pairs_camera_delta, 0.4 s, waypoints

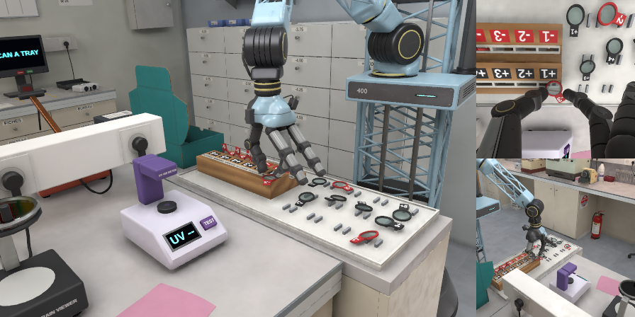R 76 20 905, 6 94 34, 66 22 -72, 27, tips 0 -26 176, 30 125 157, 0 24 178, -30 125 157. Camera 430, -5 -94 -35

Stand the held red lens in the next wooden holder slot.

position x=-3 y=-11 z=-10 rotation rx=+8.2 ry=+21.6 rz=+8.0 grip=+1 thumb thumb_x=+0 thumb_y=-1 thumb_z=+0 index index_x=+0 index_y=+0 index_z=+0 middle middle_x=+0 middle_y=+0 middle_z=+0 ring ring_x=+0 ring_y=+0 ring_z=+0
